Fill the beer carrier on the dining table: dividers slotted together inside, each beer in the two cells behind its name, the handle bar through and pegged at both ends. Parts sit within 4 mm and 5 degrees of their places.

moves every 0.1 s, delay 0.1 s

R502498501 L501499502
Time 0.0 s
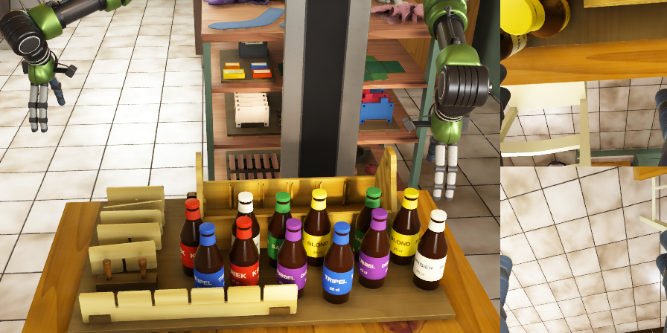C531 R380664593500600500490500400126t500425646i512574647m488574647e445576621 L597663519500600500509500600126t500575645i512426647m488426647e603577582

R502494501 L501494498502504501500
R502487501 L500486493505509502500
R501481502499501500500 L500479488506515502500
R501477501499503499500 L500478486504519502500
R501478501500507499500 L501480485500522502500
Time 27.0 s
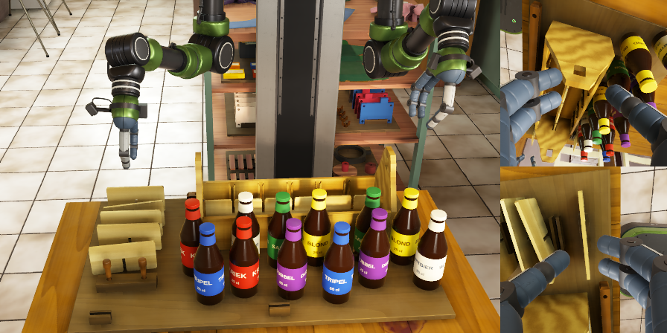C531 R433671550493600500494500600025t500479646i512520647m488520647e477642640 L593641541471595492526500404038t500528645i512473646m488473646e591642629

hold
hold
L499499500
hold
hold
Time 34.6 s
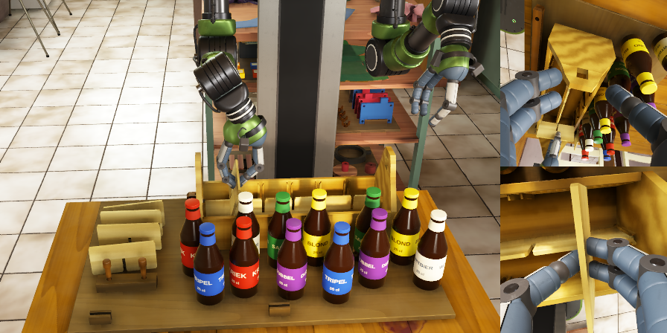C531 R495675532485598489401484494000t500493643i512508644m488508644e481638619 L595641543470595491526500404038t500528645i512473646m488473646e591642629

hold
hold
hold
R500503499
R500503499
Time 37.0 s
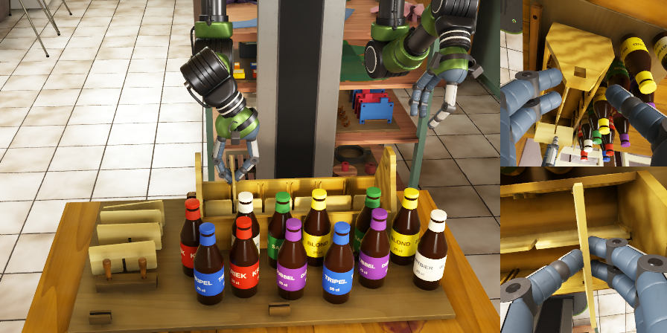C531 R493671531493599490400493495000t500494644i512509647m488510646e480639619 L594641541470595492526500404038t500528645i512473646m488473646e591642629

R500500501
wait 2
R499499501500501501500
R498499501500501502500
R499502501
R499507501
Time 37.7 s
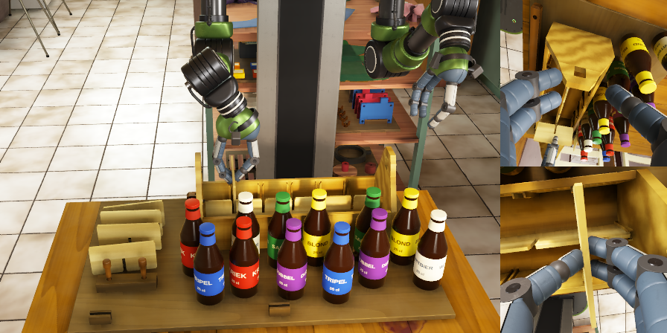C531 R493671532492599490400492495000t500494644i512509647m488510646e480639619 L594641541470595492526500404038t500528645i512473646m488473646e591642629

R500515501
R500521501
R500526502
R500528502i500482491
R500521502
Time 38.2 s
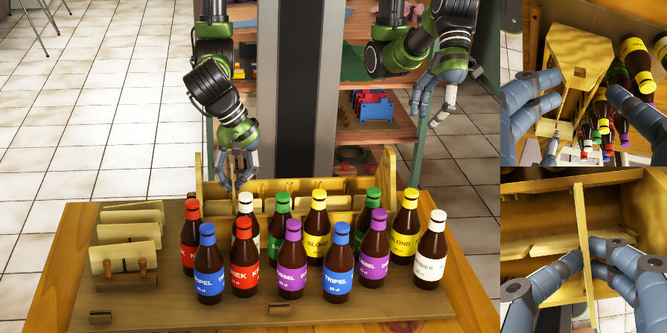C531 R493678531491599491401491495000t500494644i512509647m488510646e480639620 L594641541470595492526500404038t500528645i512473646m488473646e591642629

R500513501
hold
hold
R500500501
hold
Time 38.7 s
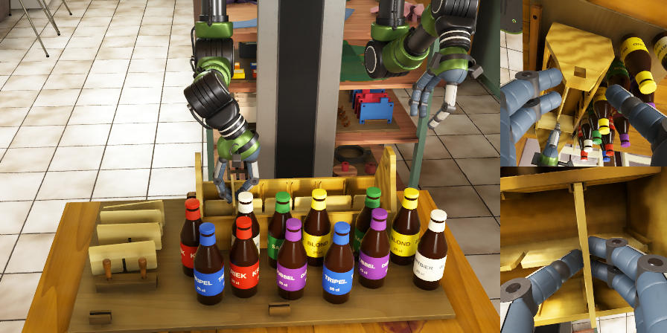C531 R493684532491599490401491496000t500494644i512509646m488510646e480639622 L594641541470595492526500404038t500528645i512473646m488473646e591642629

hold
R499499501t500510495i500491496m500491496
R498497501t500501500i500499500m500499500
R498491501501500501500t500499500i500501500m500501500
R498485501503500501500t500498500i500503500m500503500
R497480502505499501500t500497499i500504499m500504499
R495480503506499501500
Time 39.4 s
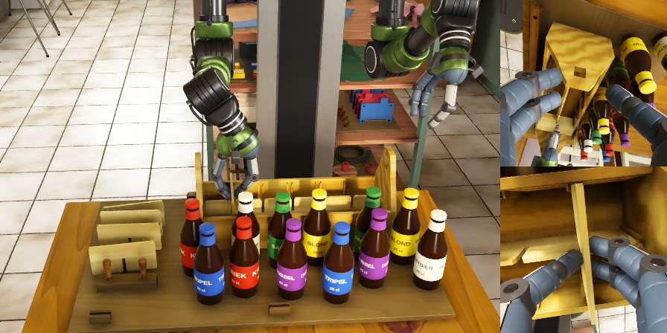C531 R493681532491599492401490495004t500491645i512512647m488512646e480639621 L594641541470595492526500404038t500528645i512473646m488473646e591642629

R492487503506500501500i500501500m500501500
R490496502505500501500m500499500
R491508502
R494517502t500503499m500499500
R496523502t500504499
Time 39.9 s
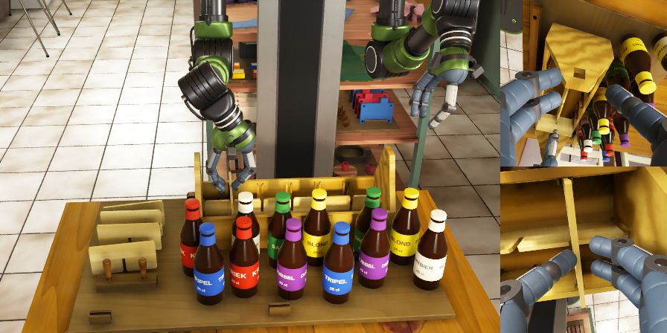C531 R490678532490599499401490494011t500486645i512514647m488513646e479638616 L594641541470595492526500404038t500528645i512473646m488473646e591642629

R497525502t500504499
R497518501t500505499
hold
Rt500504499
hold
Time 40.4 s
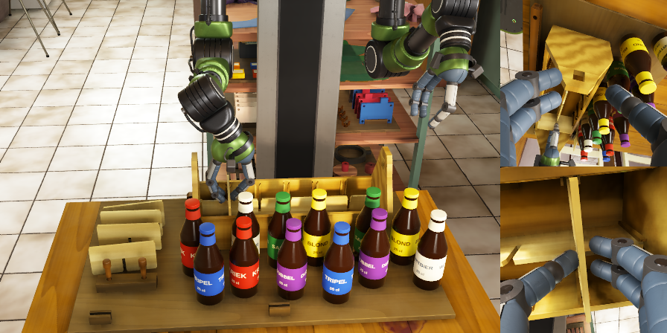C531 R490684532490599499401490494008t500489644i512514647m488513646e479638617 L594641541470595492526500404038t500528645i512473646m488473646e591642629

Rt500503500
hold
Rt500501501
R498505502
R498508502t500499501
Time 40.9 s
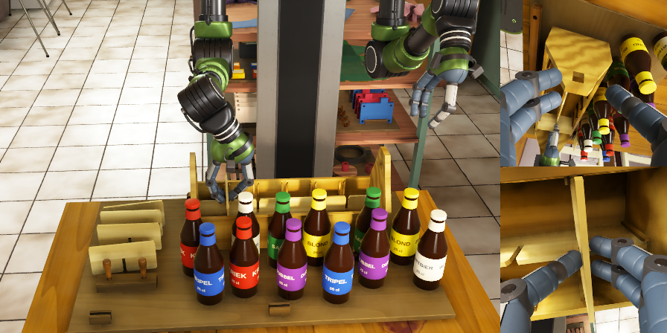C531 R490684532490599499401490494005t500491644i512514647m488513646e479638617 L594641541470595492526500404038t500528645i512473646m488473646e591642629

R498509502t500498501
hold
Rt500495502
Rt500494503
Rt500492504
Rt500491504
R498504502t500490505
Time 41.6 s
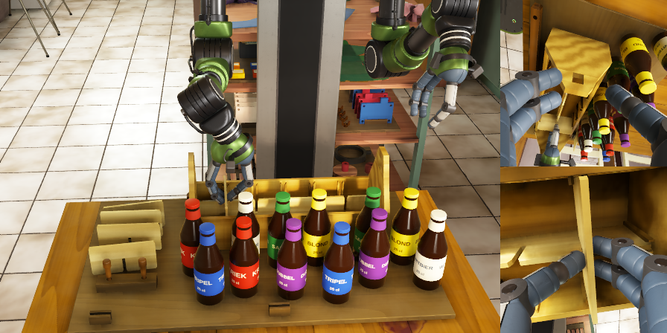C531 R490685532490599499401490494003t500494642i512514647m488513646e479638617 L594641541470595492526500404038t500528645i512473646m488473646e591642629

R499499502t500489505m500499500
R499496502t500489505
R500494502t500489504
R500496502t500492503
R500499502
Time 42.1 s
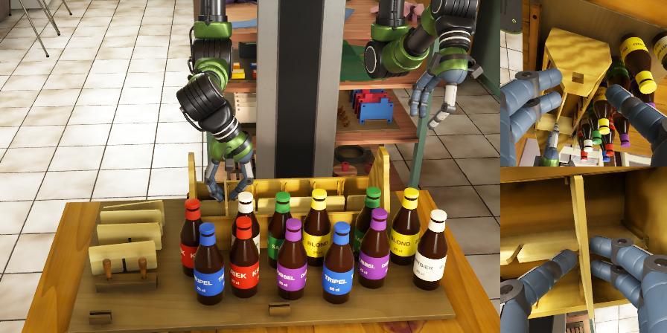C531 R489683532490599500401490494013t500484647i512514647m488512646e479638617 L594641541470595492526500404038t500528645i512473646m488473646e591642628

R500504502t500503499
R500508501t500505498
R500510501t500506498
Rt500505498
hold
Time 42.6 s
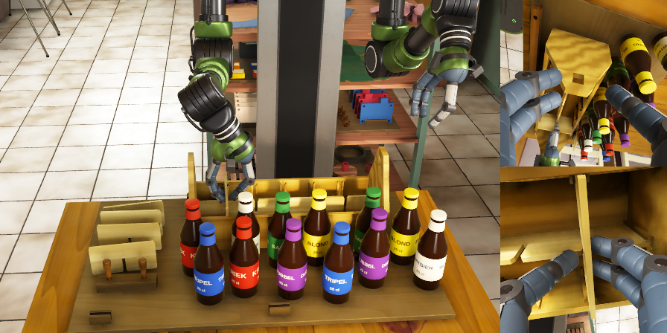C531 R490684532490599499401490494008t500488644i512514647m488513646e479638617 L594641542470595492526500404038t500528645i512473646m488473646e591642629

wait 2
Rt500497502
Rt500496503
R499503502t500495503
R499499502t500494503
R499495502t500493503
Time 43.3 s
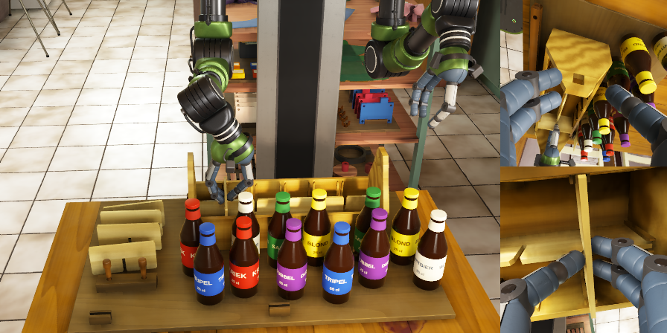C531 R490685532490599499401490494004t500492643i512514647m488513646e479638617 L594641541470595492526500404038t500528645i512473646m488473646e591642629

R499494501t500493503
Rt500495502
R500498501t500499500m500501500
R500502501
R500507501
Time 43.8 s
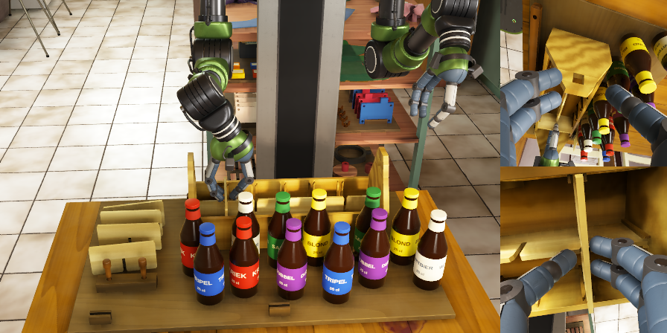C531 R489683533490599500401490494011t500485646i512514647m488513646e479638617 L594641541470595492526500404038t500528645i512473646m488473646e591642629

R500509501
Rt500499500
Rt500498501
R498507501t500497502
Rt500496502
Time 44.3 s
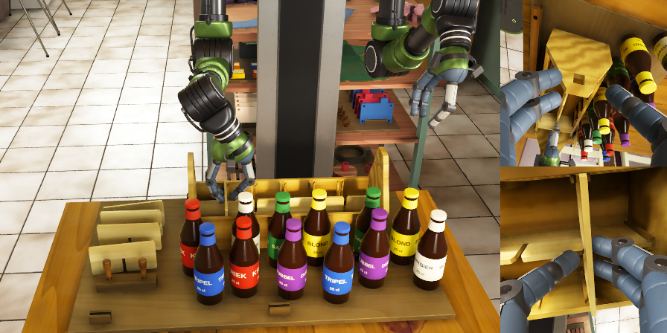C531 R490684533490599499401490494009t500488644i512514647m488514646e479638617 L594641542470595492526500404038t500528645i512473646m488473646e591642629

Rm500500501
R498504501t500495503
R497498501t500494503
R496491501
R496484501m500500499
R496479501t500498501
R492484502t500502499
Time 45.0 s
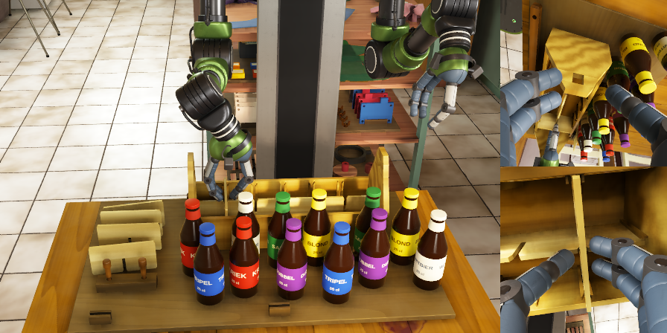C531 R489682532490599500401490494015t500482647i512514647m488514647e479638617 L594641541470595492526500404038t500528645i512473646m488473646e591642628

R489493501
R490499501500501500500
R494500500
hold
hold
